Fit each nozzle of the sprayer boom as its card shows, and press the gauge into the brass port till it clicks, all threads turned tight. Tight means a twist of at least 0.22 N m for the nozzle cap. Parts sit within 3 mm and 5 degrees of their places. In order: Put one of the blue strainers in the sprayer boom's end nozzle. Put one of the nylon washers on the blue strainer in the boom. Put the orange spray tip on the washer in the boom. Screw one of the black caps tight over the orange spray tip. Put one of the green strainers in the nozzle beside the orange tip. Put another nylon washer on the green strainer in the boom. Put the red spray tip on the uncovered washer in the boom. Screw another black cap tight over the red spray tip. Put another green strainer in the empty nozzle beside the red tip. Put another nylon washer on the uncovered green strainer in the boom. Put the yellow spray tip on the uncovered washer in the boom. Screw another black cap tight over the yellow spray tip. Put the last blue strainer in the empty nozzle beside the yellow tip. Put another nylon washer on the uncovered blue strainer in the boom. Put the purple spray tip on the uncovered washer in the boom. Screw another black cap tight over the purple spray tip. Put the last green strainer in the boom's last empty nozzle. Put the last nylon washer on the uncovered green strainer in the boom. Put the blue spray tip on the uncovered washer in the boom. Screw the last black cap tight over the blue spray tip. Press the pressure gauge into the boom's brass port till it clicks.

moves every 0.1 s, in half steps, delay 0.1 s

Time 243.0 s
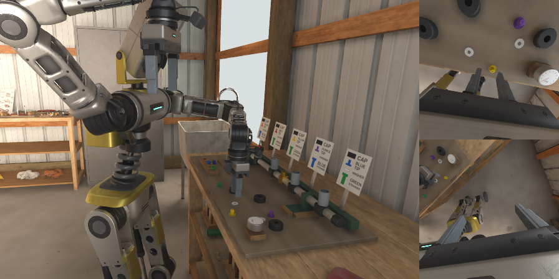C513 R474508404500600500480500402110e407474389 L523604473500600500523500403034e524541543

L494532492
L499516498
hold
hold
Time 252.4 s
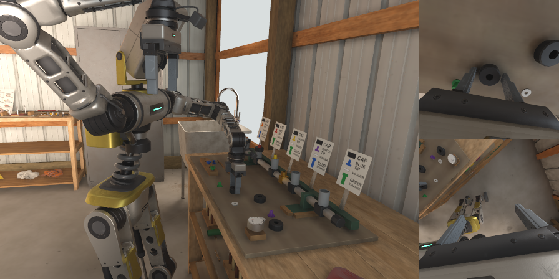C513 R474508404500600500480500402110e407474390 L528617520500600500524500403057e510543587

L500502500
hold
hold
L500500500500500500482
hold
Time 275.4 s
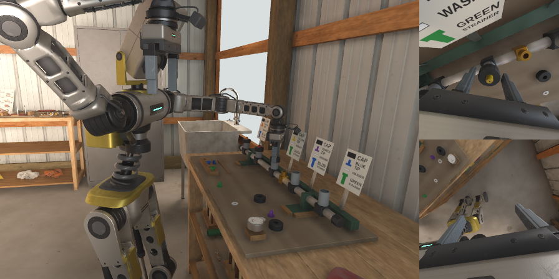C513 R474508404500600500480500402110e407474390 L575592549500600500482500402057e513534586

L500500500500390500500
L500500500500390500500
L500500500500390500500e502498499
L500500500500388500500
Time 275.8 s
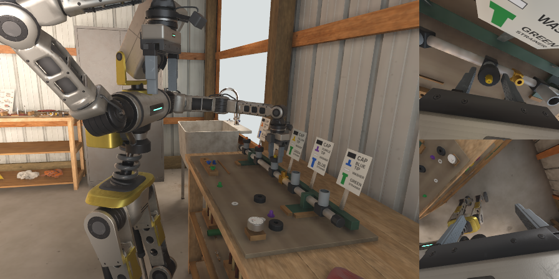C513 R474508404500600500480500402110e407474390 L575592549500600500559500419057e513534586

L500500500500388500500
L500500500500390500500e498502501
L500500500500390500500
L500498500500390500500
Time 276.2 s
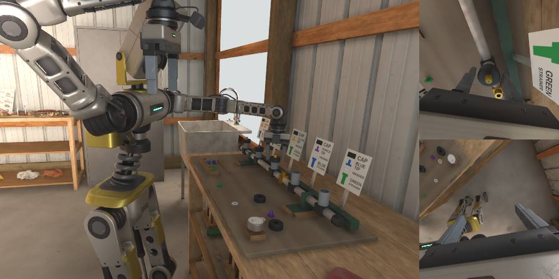C513 R474508404500600500480500402110e407474390 L575592548500600500599500488057e513535585

L500500500500390500500e498500501
L500500500500396500500
L500500500500434500500
L500500500500476500500
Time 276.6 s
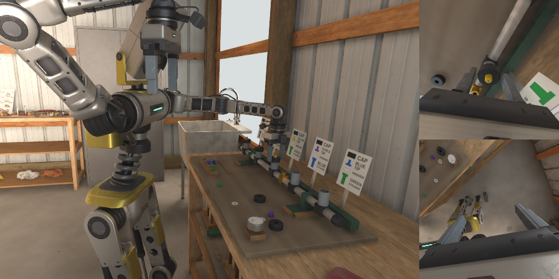C513 R474508404500600500480500402110e407474390 L575592549500600500580500560057e513535585

L500500500
hold
L500500500500500500482
hold
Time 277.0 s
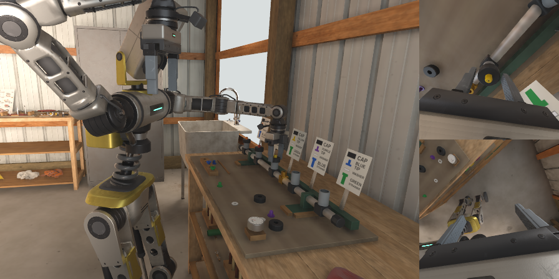C513 R474508404500600500480500402110e407474390 L575592548500600500577500564045e513535585

hold
hold
L501500502500508500492
L501500502500544500500
L501500502500582500500e498494501
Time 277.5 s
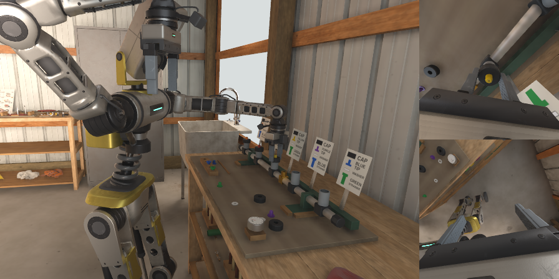C513 R474508404500600500480500402110e407474390 L575592548500600500581500559045e513535585

L501500502500602500500
L501500502500606500500
L501500502500606500500
L501500502500606500500e498496501
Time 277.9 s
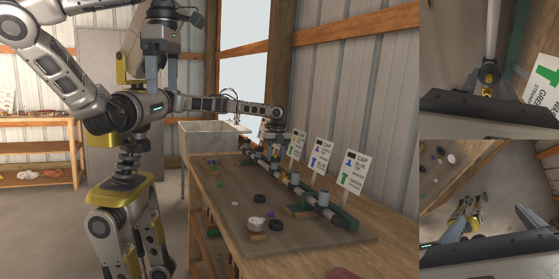C513 R474508404500600500480500402110e407474389 L575592548500600500599500489045e513535585

L501500502500606500500
L501500502500606500500
L501500502500608500500
L503500500500608500500e500496500
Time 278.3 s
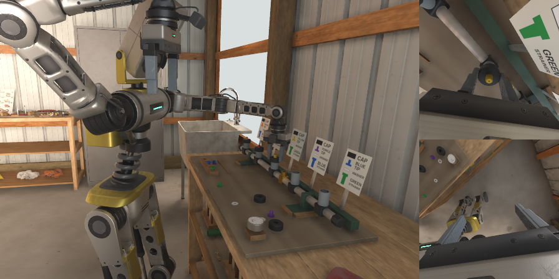C513 R474508404500600500480500402110e407474389 L575592548500600500563500423045e513535586

L503498500500606500500
L503498500500606500500
L503498500500606500500
L503498500500606500500e503496498
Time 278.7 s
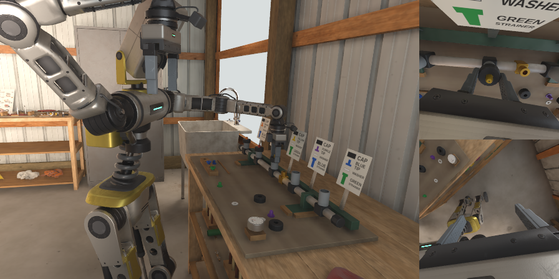C513 R474508404500600500480500402110e407474389 L575592549500600500490500401045e513534586

L503498500500606500500
L503498500500606500500
L503498500500608500500
L502498499500608500500e503492498
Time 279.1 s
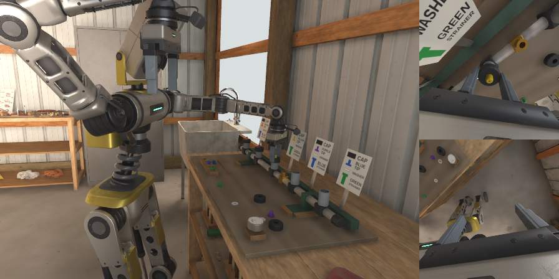C513 R474508404500600500480500402110e407474390 L575592549500600500423500436045e513534586

L502498499500606500500
L502498499500606500500
L502498499500606500500
L502498499500606500500
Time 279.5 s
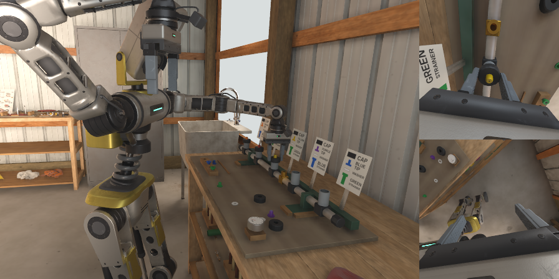C513 R474508404500600500480500402110e407474390 L575592549500600500400500510045e513534586

L502498499500606500500e502492499
L502498499500602500500
L500498500500578500500
L499498498500556500500
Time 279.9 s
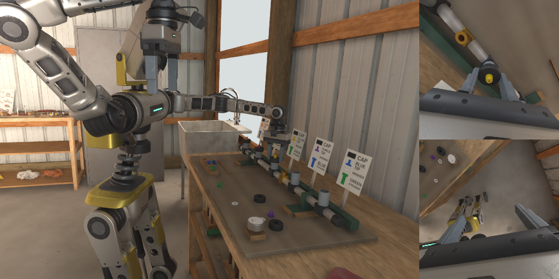C513 R474508404500600500480500402110e407475390 L575592549500600500431500572045e513533586

L500498500500544500500
L499498498500540500500
L499498498500526500500
hold
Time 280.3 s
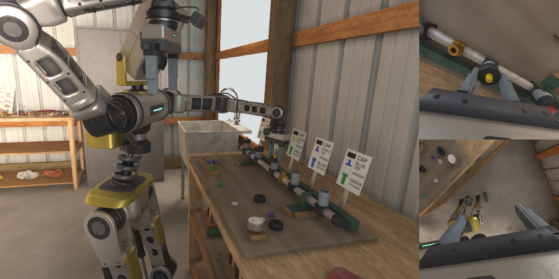C513 R474508404500600500480500402110e407475390 L575592549500600500453500588046e513533586

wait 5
L499496498
hold
hold
hold
L499496498500546500500
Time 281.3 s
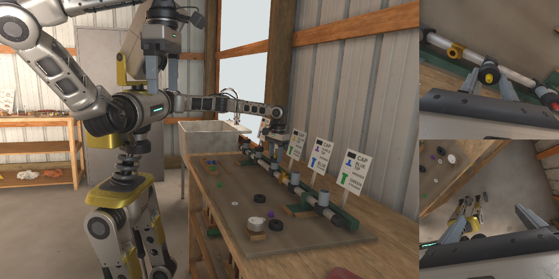C513 R475508404500600500480500402110e407475390 L575592549500600500455500589045e513533586

L499496498500586500500
L502498499500586500500
L502498499500568500500e500490500
L500498500500540500500
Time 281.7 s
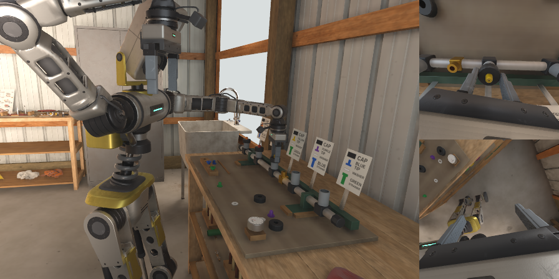C513 R474508404500600500480500402110e407475390 L575592549500600500506500600046e513533586

hold
hold
L500498500500504500511
hold
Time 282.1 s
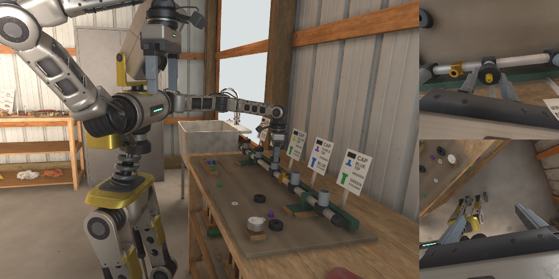C513 R474508404500600500480500402110e407475390 L575592549500600500511500599047e513532586

hold
hold
L500500500500502500500
L500484500
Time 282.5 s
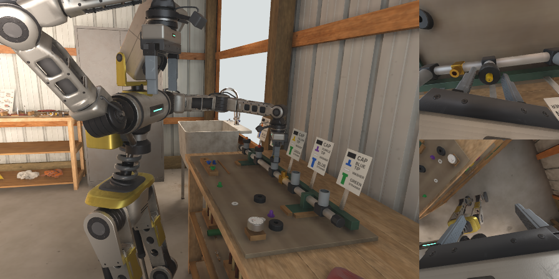C513 R474508404500600500480500402110e407475390 L575591548500600500513500599056e513532586

L497466502500496500500
L484454509500466500500
L470454516500434500500
L450468530500418500500
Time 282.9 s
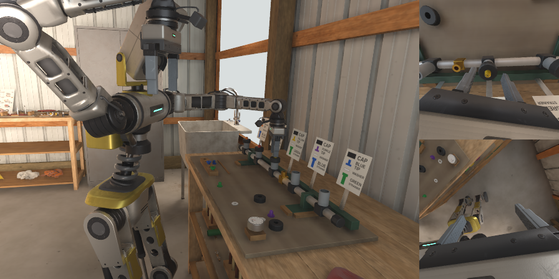C513 R474508404500600500480500402110e407475390 L572583550500600500489500599056e511530589

L433486540500416500500
L425498543500416500500
L425502543500416500500
L425506543500416503500e435496554
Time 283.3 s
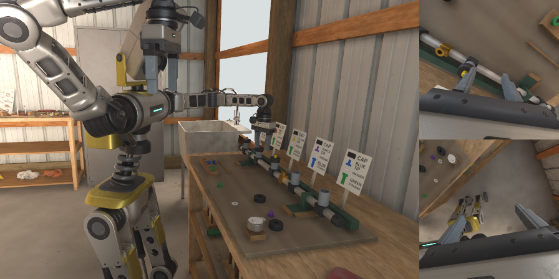C513 R474508404500600500480500402110e407475390 L557581559501600500433501574056e498530602

L425508543500416503500
L424510542498416501500
L424512542500416500500
L427512542501418502500
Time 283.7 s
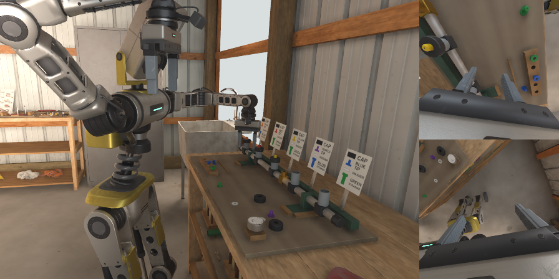C513 R474508404500600500480500402110e407474390 L540583568501600500402501521056e483529612

L427514542500418503500
L427516542498416501500
L427518542500416500500
L427520542500416500500e414496517
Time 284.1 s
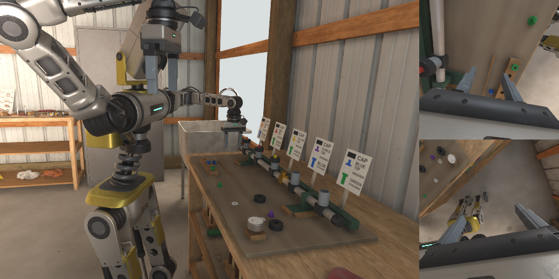C513 R474508404500600500480500402110e407474390 L525586578501600500408501460056e465528618

L429524541500416503500e415496511
L430528540498418501500e415496504
L433532540500418500500e414494500
L436540538501416502500
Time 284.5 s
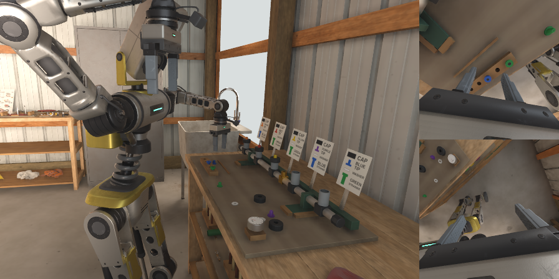C513 R474508404500600500480500402110e407474390 L509592586500600500448500414056e446527619

L441548535501416502500
L459550525500418500500
L475546513500422500500e479500498
L489532505500440500500
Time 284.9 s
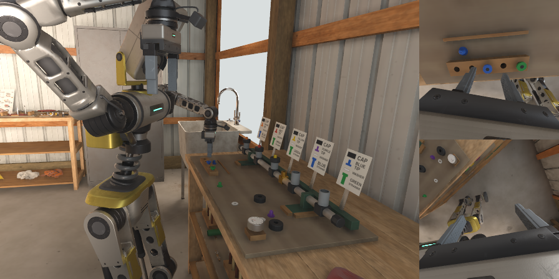C513 R474508404500600500480500402110e407474390 L500603592500600500507500400056e437525618

L498518501500464500500
L500508500500484500500
hold
hold
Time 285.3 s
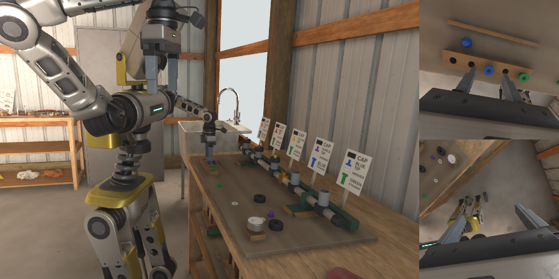C513 R474508404500600500480500402110e407475390 L500605592500600500523500403056e437526618

L500500500
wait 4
L501502502
hold
hold
hold
L500500500500500500479
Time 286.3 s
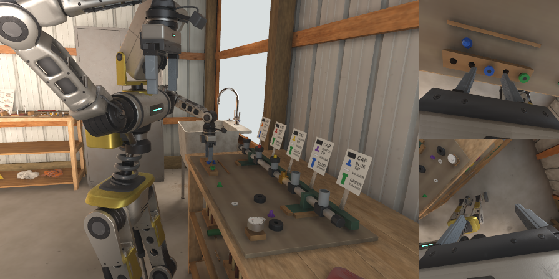C513 R474508404500600500480500402110e407475390 L500606592500600500523500403056e437526618

hold
hold
hold
L500508500
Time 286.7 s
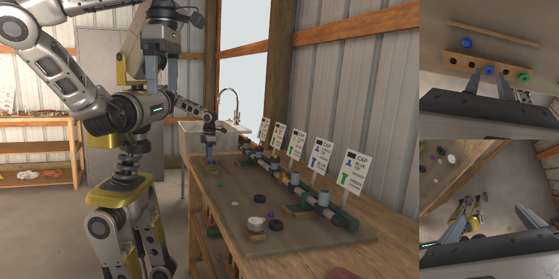C513 R474508404500600500480500402110e407475390 L500606592500600500523500403035e437526618

L500520500
L500524500
L500516500
L500508500
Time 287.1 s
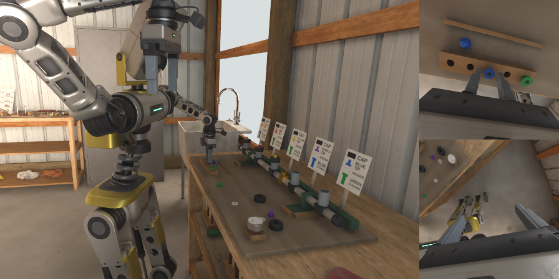C513 R474508404500600500480500402110e407475390 L500609592500600500523500403035e439526619

hold
hold
hold
L500500500500500500486
hold
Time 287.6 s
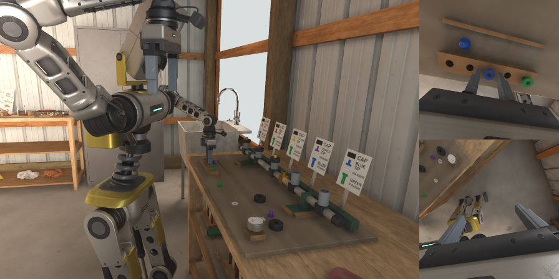C513 R474508404500600500480500402110e407475390 L500610592500600500523500403032e439526619

hold
hold
L500490500500500500496
L500472500
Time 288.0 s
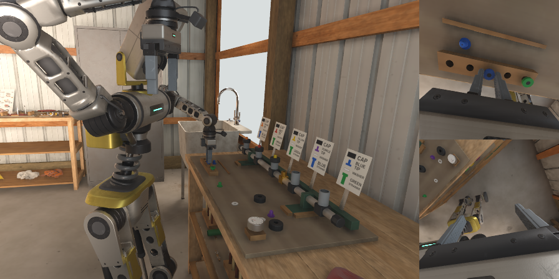C513 R474508404500600500480500402110e407475390 L500609592500600500523500403024e439526619

L504450495
L512430489e489508498
L526424474
L545430456
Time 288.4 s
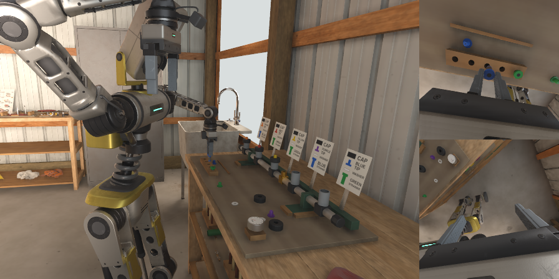C513 R474508404500600500480500402110e407474390 L503596590500600500523500403024e438527618

L560440440
L567452432
L569462429
L571466427
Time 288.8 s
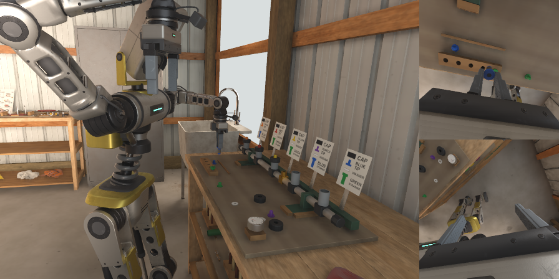C513 R474508404500600500480500402110e407474390 L516585576500600500523500403024e459528619

L573470426
L573476426
L573478426
Re500500500 L573480426e600494451
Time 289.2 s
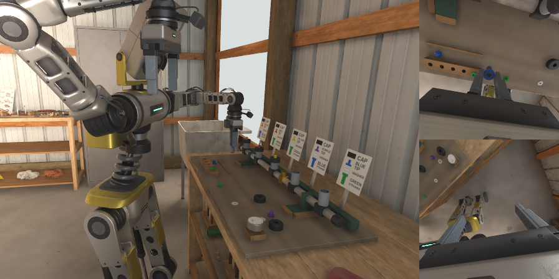C513 R474508404500600500480500402110e407474390 L532579560500600500523500403024e483529612

L573482423e594488443
L574484425
L574486425
L574488425
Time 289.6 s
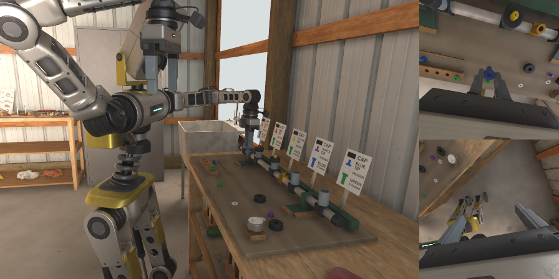C513 R474508404500600500480500402110e407475390 L548575543499600500523500403024e502527599

L574488425
L574490425
L574492425
L574494425
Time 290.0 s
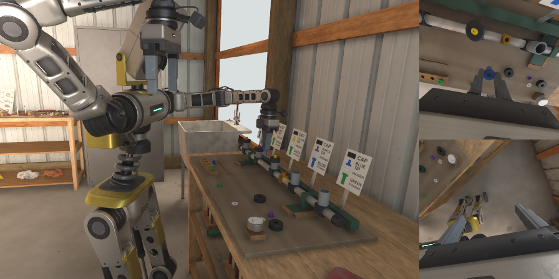C513 R474508404500600500480500402110e407475390 L564573527499600500523500403024e516526580

L576494424e541486399
L576496424
L571500430
L561506442
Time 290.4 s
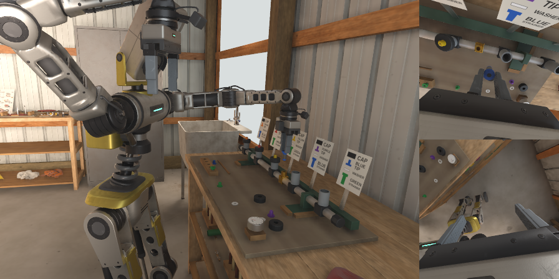C513 R474508404500600500480500402110e407475390 L579572511499600500524500403024e524524556

L544512459
L524518478
L511520495
L506514501
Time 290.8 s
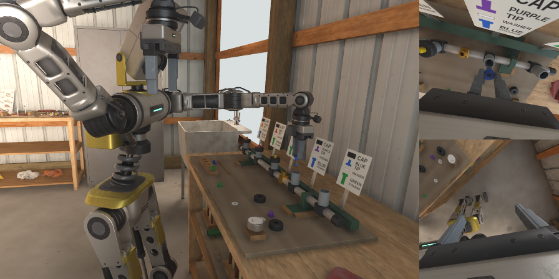C513 R474508404500600500480500402110e407475390 L585575505500600500523500403024e525525544

hold
L500502500
hold
hold
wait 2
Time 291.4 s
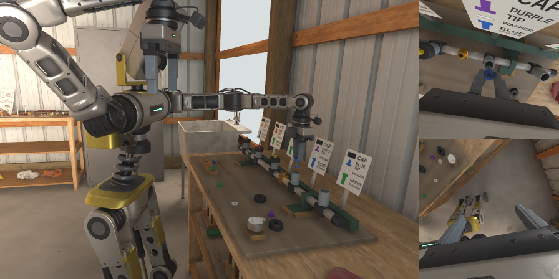C513 R474508404500600500480500402110e407475390 L585576505500600500523500403024e525526544

L500516500
L500534500
L498546501
L500546500
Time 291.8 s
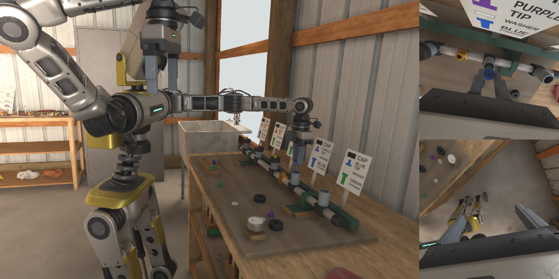C513 R474508404500600500480500402110e407475390 L585582505500600500523500403024e525529545

L500540500
L500530500
L500520500
L501512502
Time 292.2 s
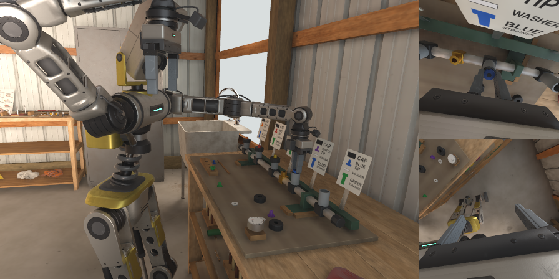C513 R474508404500600500480500402110e407475390 L585589505500600500523500403024e525533545

L500506500
hold
hold
L500502500500500500512
hold
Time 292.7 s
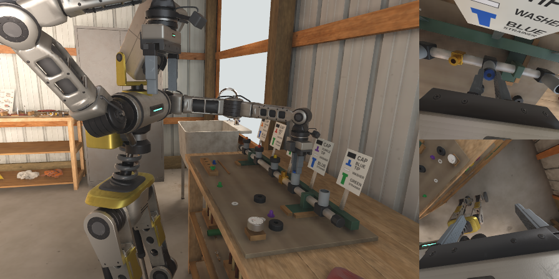C513 R474508404500600500480500402110e407475390 L585590505500600500523500403032e525533545

hold
hold
L494492499
L489478498
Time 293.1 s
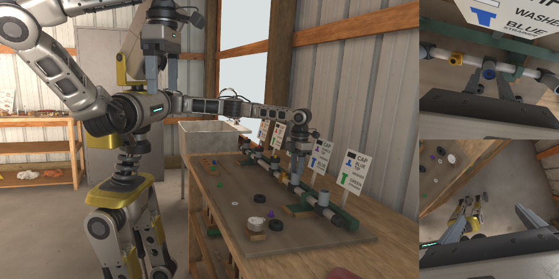C513 R474508404500600500480500402110e407475390 L585589505500600500523500403036e525533545

L468474493e502482533
L438484485
L414498480
L404510480
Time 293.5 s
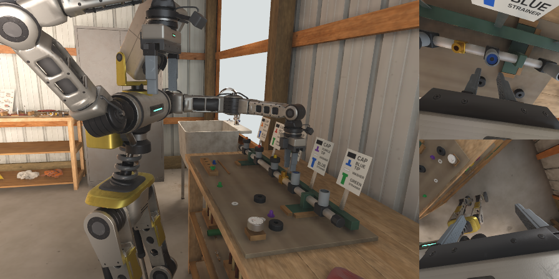C513 R474508404500600500480500402110e407475390 L573586502501600500523500403036e524531555

L404516480
L406520478e493506532
L405524477
L406530478
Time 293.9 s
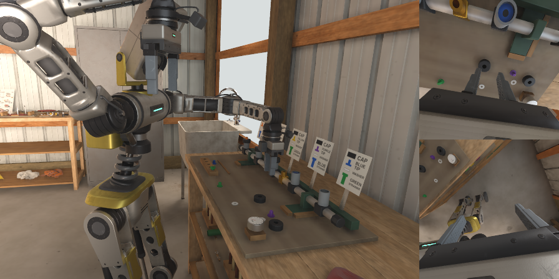C513 R474508404500600500480500402110e407475390 L553590498501600500523500403036e523533563

L409538479
L414544480
L420552481
L428562482
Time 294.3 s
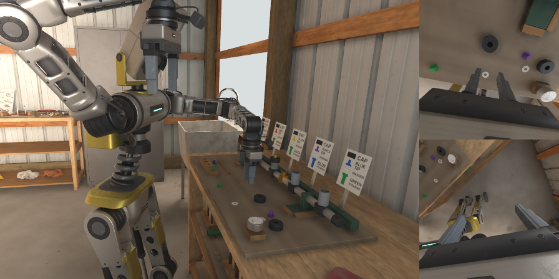C513 R474508404500600500480500402110e407475390 L534599493501600500524500403036e522538564

L445566488
L467564492e497526492
L485550496
L494532499
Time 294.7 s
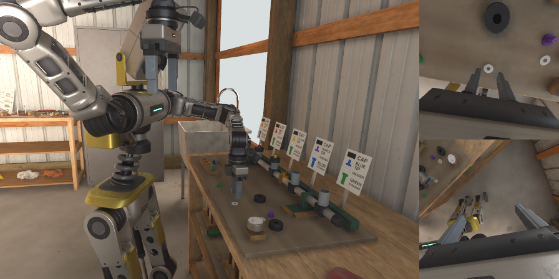C513 R474508404500600500480500402110e407474390 L526612491500600500523500403036e521545562

L500516500
hold
hold
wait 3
L501512502
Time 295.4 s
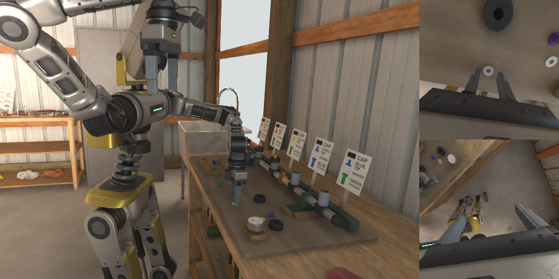C513 R474508404500600500480500402110e407474390 L526614491500600500523500403036e521546562

L501524504
L500524503
L500512500
hold
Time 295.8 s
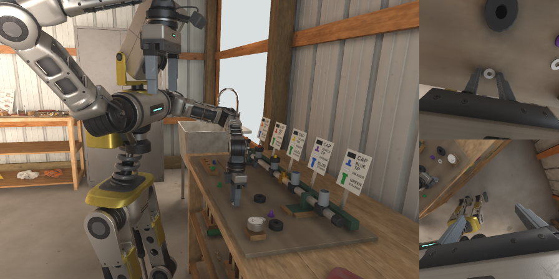C513 R474508404500600500480500402110e407474390 L526618492500600500523500403036e521548562

L500502500
hold
hold
L500502500500500500485
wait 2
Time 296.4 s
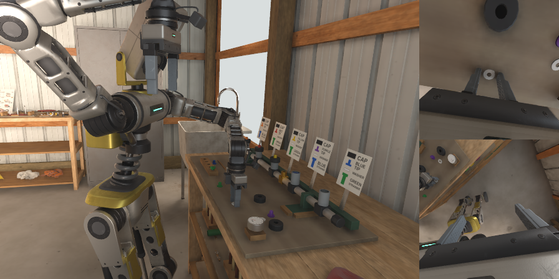C513 R474508404500600500480500402110e407474390 L526618492500600500523500403024e521548562

hold
L500492500500500500496
L502474499
L510450500
L523430505
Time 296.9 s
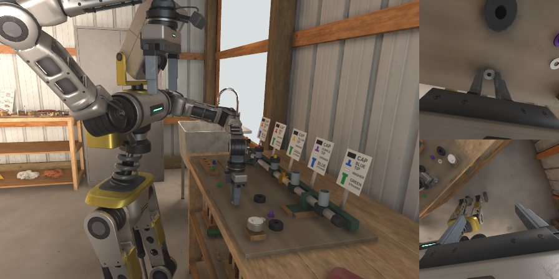C513 R474508404500600500480500402110e407475390 L526615492500600500523500403024e521545563

L540422511
L559424514
L576434517e503460508
L586444517e504462499
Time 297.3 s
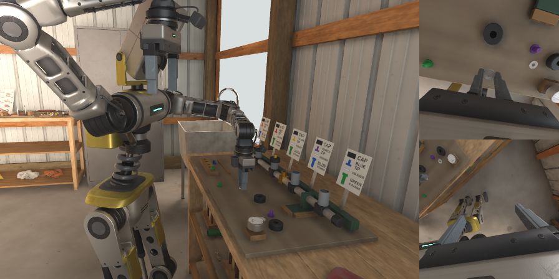C513 R474508404500600500480500402110e407474390 L536599494500600500523500403024e522537565

L592454518
L596462520500500500500
L598468524
L599474523
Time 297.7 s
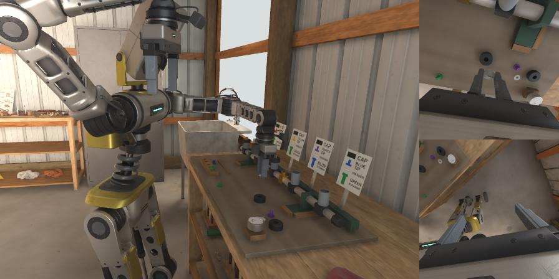C513 R474508404500600500480500402110e407475390 L556589498499600500523500403024e523532562

L601480521
L604486522
L590496519
L569510515
